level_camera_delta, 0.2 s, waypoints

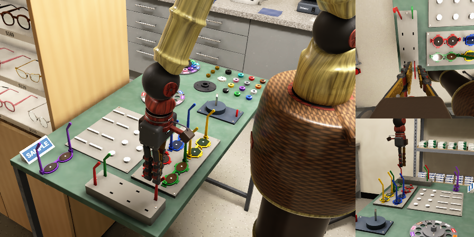R -36 631 687, -5 100 4, 50 -1 86, 16. Base. Camera 754, 2 55 83, 100 -3 0

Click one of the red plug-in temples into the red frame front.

R498522500500500500500 B500500500
